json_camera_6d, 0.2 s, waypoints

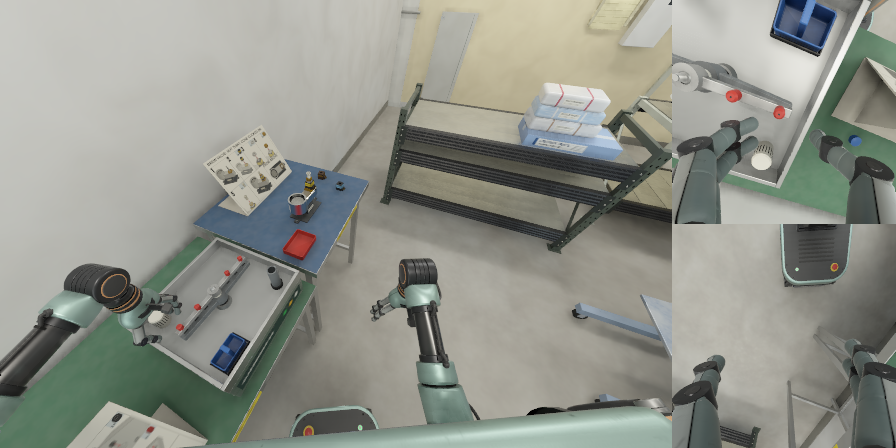R 190 274 709, 0 68 74, -100 5 -5, 126, tips 0 -75 146, 12 74 147, -12 74 147. L -467 273 626, 0 67 74, -11 74 -66, 56, tips 0 37 145, 12 -36 147, -12 -36 146. Base. Camera 1661, 0 -68 -74
{"right": {"position": [0.190, 0.274, 0.709], "rotation": [0.068, 0.734, -0.676, -0.998, 0.050, -0.046], "gripper": 0.126, "thumb": [0.000, -0.075, 0.146], "index": [0.012, 0.074, 0.147], "middle": [-0.012, 0.074, 0.147]}, "left": {"position": [-0.467, 0.273, 0.626], "rotation": [0.994, 0.079, -0.073, -0.108, 0.740, -0.664], "gripper": 0.056, "thumb": [0.000, 0.037, 0.145], "index": [0.012, -0.036, 0.147], "middle": [-0.012, -0.036, 0.146]}, "base": [0.000, 0.000, 0.000]}

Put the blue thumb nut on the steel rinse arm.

{"right": {"position": [0.190, 0.274, 0.709], "rotation": [0.068, 0.733, -0.676, -0.998, 0.050, -0.046], "gripper": 0.126, "thumb": [0.000, -0.075, 0.146], "index": [0.012, 0.074, 0.147], "middle": [-0.012, 0.074, 0.147]}, "left": {"position": [-0.479, 0.280, 0.625], "rotation": [0.998, -0.047, 0.040, 0.062, 0.742, -0.668], "gripper": 0.056, "thumb": [0.000, 0.037, 0.145], "index": [0.012, -0.036, 0.147], "middle": [-0.012, -0.036, 0.146]}, "base": [0.000, 0.000, 0.000]}
